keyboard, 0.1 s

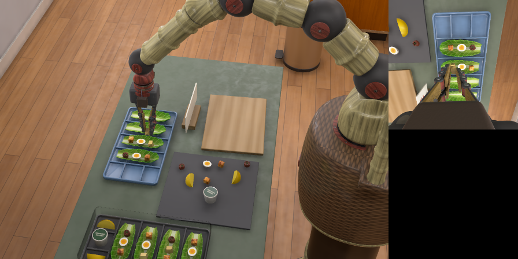R -169 1351 1439, 1 100 -1, -99 1 15, 15. Base. Camera 2316, 0 69 73, 100 1 0

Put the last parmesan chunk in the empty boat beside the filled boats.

> a5 f8 w22 e1 x4
